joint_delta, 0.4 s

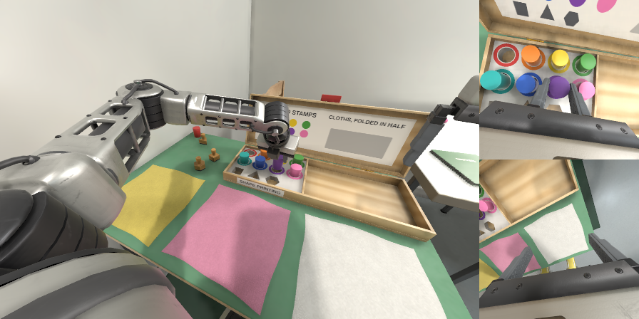R joints 123 27 -102 85 -61 97 -123, 452 -112 249, 0 0 -100, 0 -100 0, 110. L joints 97 46 -101 103 -116 71 71, 556 208 84, 52 7 -85, 13 -99 0, 37. Torso joints 233. Base. Head 36 36. Camera 111 51 402, 65 48 -59, 59 -81 0

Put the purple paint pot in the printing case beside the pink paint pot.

L497501499500497497500495 B500500500 E500500
